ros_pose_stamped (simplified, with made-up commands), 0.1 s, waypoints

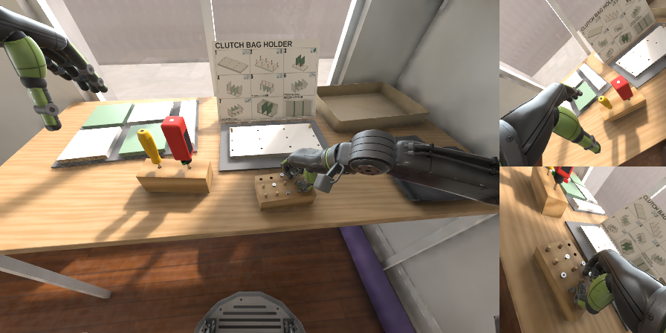R 420 -124 45, 5 5 -100, 76 65 7, 7, tips 18 31 106, 18 63 108, 6 44 74, -10 40 66, -21 39 60. L 382 280 306, 0 0 -100, -100 0 0, 96, tips 15 12 123, 21 -106 124, 4 -106 125, -13 -107 122, -28 -104 102. Base. Head 0 47. Camera 100 1 455, 68 0 -73, 0 -100 0
right_pose: {position: {x: 0.4197, y: -0.1244, z: 0.0453}, orientation: {x: 0.419, y: 0.907, z: 0.034, w: 0.014}}
right_gripper: {position: 0.0074}
right_thumb: {thumb_x: 0.0176, thumb_y: 0.0312, thumb_z: 0.1059}
right_index: {index_x: 0.0177, index_y: 0.0635, index_z: 0.1079}
right_middle: {middle_x: 0.0062, middle_y: 0.0436, middle_z: 0.0740}
right_ring: {ring_x: -0.0097, ring_y: 0.0403, ring_z: 0.0662}
right_little: {little_x: -0.0213, little_y: 0.0388, little_z: 0.0596}
left_pose: {position: {x: 0.3817, y: 0.2803, z: 0.3060}, orientation: {x: 0.707, y: -0.707, z: 0.000, w: 0.001}}
left_gripper: {position: 0.0960}
left_thumb: {thumb_x: 0.0150, thumb_y: 0.0120, thumb_z: 0.1231}
left_index: {index_x: 0.0211, index_y: -0.1057, index_z: 0.1242}
left_middle: {middle_x: 0.0040, middle_y: -0.1062, middle_z: 0.1253}
left_ring: {ring_x: -0.0125, ring_y: -0.1069, ring_z: 0.1215}
left_little: {little_x: -0.0281, little_y: -0.1044, little_z: 0.1022}
base: {forward: 0.0000, left: 0.0000, turn_left: 0.000}
head: {pan: 0.001, tilt: 0.823}

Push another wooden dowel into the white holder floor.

right_pose: {position: {x: 0.4200, y: -0.1244, z: 0.0453}, orientation: {x: 0.422, y: 0.906, z: 0.033, w: 0.015}}
right_gripper: {position: 0.0002}
right_thumb: {thumb_x: 0.0176, thumb_y: 0.0352, thumb_z: 0.1069}
right_index: {index_x: 0.0188, index_y: 0.0585, index_z: 0.1079}
right_middle: {middle_x: 0.0058, middle_y: 0.0439, middle_z: 0.0734}
right_ring: {ring_x: -0.0097, ring_y: 0.0403, ring_z: 0.0663}
right_little: {little_x: -0.0208, little_y: 0.0388, little_z: 0.0591}
left_pose: {position: {x: 0.3816, y: 0.2798, z: 0.3061}, orientation: {x: 0.707, y: -0.707, z: 0.000, w: 0.001}}
base: {forward: 0.0001, left: -0.0004, turn_left: 0.000}
head: {pan: -0.001, tilt: 0.822}
